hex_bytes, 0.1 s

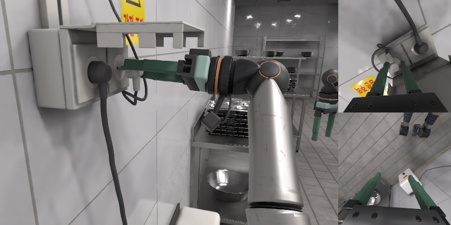R 604 342 927, 0 100 0, -87 0 -49, 80. L -61 44 468, -96 -5 29, -25 -42 -87, 34. Camera 1494, 0 26 96, 100 -1 0

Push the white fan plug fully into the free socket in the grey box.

8008008008008008000007FF7FB81A800800800FFF
